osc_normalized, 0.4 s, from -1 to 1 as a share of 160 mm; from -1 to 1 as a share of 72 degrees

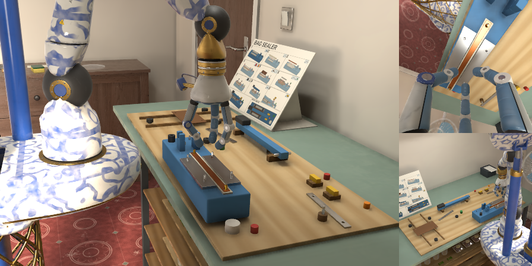R 346 -188 146, 0 -3 -100, 100 -4 0, 32, tips 0 -24 146, 21 12 147, -21 12 147. Base. Camera 18 -1032 470, 32 89 -32, 94 -33 2

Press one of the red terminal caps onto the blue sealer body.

[0.001, -0.005, 0.022, 0.015, 0.001, 0.000, 0.55, 0.000, 0.000, 0.000, 0.000, 0.000, 0.000, 0.000, 0.000, 0.000, 0.000, 0.000, 0.000]
